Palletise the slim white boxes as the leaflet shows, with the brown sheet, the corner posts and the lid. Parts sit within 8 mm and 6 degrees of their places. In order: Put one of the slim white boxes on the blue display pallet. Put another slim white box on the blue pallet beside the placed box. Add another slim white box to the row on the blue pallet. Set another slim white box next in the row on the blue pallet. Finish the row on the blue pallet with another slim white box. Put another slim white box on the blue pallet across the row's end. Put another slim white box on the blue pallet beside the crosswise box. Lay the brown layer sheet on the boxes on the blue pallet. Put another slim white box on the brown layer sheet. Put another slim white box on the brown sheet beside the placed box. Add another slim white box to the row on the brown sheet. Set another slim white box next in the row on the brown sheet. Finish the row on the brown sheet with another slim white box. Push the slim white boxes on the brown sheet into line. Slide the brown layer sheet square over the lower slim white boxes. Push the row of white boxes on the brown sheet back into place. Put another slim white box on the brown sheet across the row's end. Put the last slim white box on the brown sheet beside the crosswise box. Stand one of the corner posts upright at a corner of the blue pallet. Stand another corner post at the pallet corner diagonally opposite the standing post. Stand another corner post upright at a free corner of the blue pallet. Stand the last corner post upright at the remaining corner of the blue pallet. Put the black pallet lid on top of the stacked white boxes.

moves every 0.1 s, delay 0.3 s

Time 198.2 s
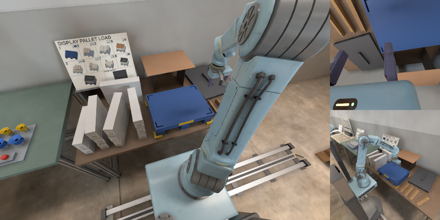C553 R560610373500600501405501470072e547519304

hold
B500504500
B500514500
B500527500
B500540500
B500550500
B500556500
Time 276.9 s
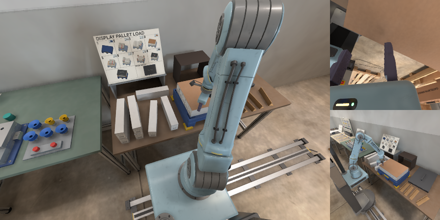C553 R554640370501600501541499591064e542526321

R441502497500465500500
R442502497500465500500
R441502496500465501500
R441502497500465501500
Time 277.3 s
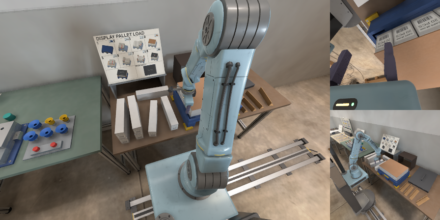C553 R528641369500600501488499599064e534525320

R441502497500465500500
R440502497500465500500
R441502497500465500500e481511513
R442502496500465500500
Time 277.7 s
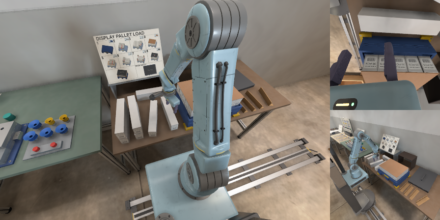C553 R502642367499600501440498580064e525527322

R441502497500465500500
R441502497500465500500
R442502497500466500500
R449503497500470501500
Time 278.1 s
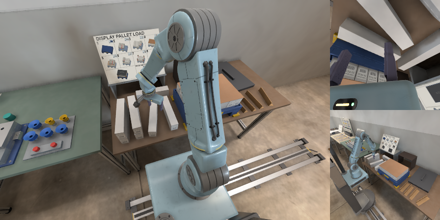C553 R477643365500600501407499538064e516532327

R457504497500474501500
R471506498500482500500
R484508499500491500500
R495505500
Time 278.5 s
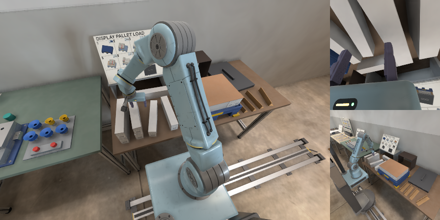C553 R455643364500600501400500493064e505539332

hold
R500500500
hold
hold
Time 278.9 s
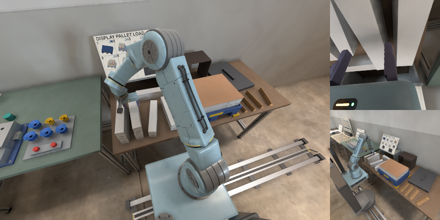C553 R444646363499600501404500471064e500544334

hold
R501515500
R501529501
R501533501
R502527501500500500492
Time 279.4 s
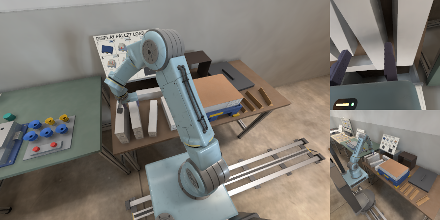C553 R443646363499600501404499471064e500544334

R503517500
R504507501500499500477
R504501501
R503500501
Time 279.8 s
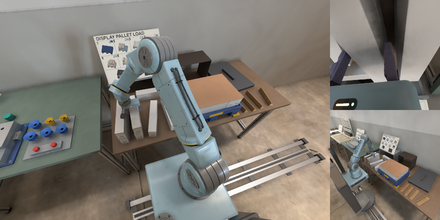C553 R444660363499600500404499471061e496550339

hold
hold
R501500500500501500490
hold
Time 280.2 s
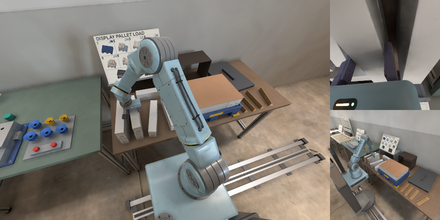C553 R445660364499600500405499470049e496551339

hold
R500487500e506494498
R501473501e512486493
R504462503501501500500e516480488
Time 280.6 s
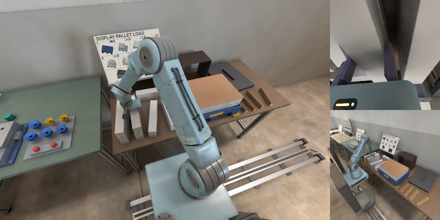C553 R446660364499600500404499471048e496550339

R509459505500503500500
R524462513500508500500
R539472521500513500500
R549481527500516500500
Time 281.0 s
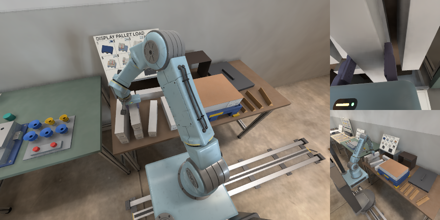C553 R447648365499600501404499472048e501545337

R553486529499518500500
R554488530499518500500
R554489530500518500500
R554490529500518500500e528496501
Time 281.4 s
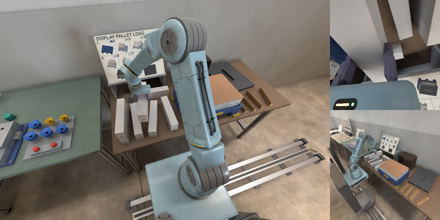C553 R465637374499600501400499492048e513537333

R553489529500518500500e527498502
R554489530501518500500
R554489530501519500500
R554489530500519500500
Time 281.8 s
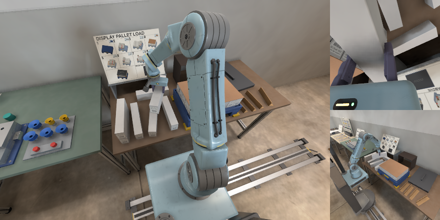C553 R488632387498600501402498520048e525534333

R555489530500518500500
R554489530500518500500
R554488530500518500500
R555489530500518500500
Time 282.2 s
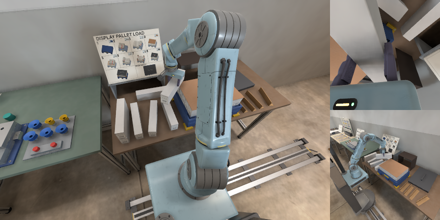C553 R512627401498600502411498546048e535534334

R554490529500518500500e522513514
R554489530501518500500
R555489531501519500500
R554489530500519500500
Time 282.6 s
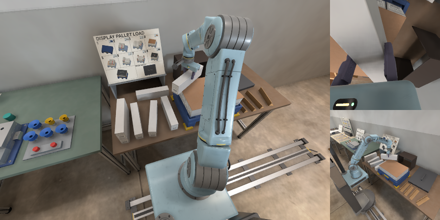C553 R535622414498600502427498569048e543538338

R553490529500518500500
R552493529501517500500
R548498526501516500500
R536510520500512500500
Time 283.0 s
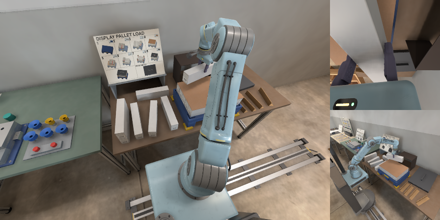C553 R556618426499600502447497584048e552546346

R522520512500507500500
R510525506
R502522502501501499500
R499514500
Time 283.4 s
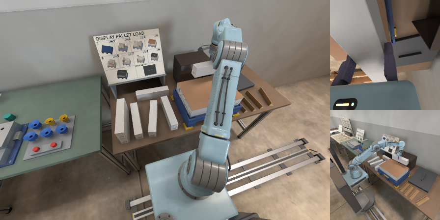C553 R577619437499600503468497595048e559561356

R499504499500500500500
hold
R500499500
R500501501
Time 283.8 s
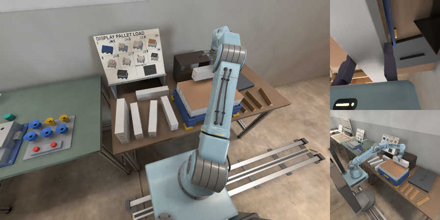C553 R578627438499600504470496595048e561564358

R500509501
R499518502
R499519501
R499513501
